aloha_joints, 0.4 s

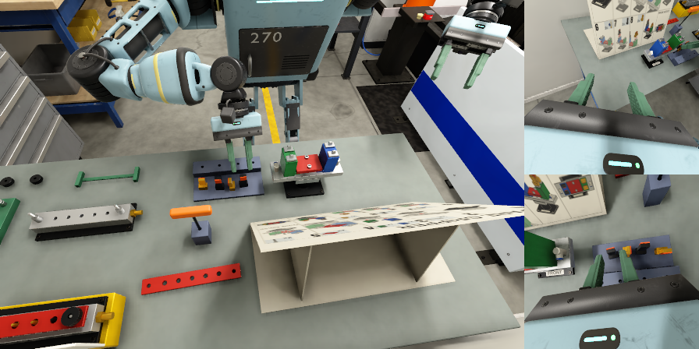R joints 93 45 -78 129 -137 89 75, 491 -160 73, 58 4 -82, 8 -100 1, 28. L joints 69 110 -40 137 -74 34 -2, 409 338 227, 64 -43 -63, -56 -83 -1, 60. Torso joints 439. Base. Camera 858 -165 566, -56 9 -82, 12 99 2
[1.202, 1.912, -0.695, 2.395, -1.294, 0.601, -0.035, 0.55, 1.618, 0.782, -1.355, 2.243, -2.388, 1.548, 1.306, 0.26, 0.439, 0.000, 0.000, 0.000]

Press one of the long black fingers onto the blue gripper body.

[1.199, 1.911, -0.697, 2.395, -1.297, 0.600, -0.034, 0.55, 1.585, 0.767, -1.397, 2.170, -2.443, 1.476, 1.302, 0.26, 0.440, 0.000, 0.000, 0.000]
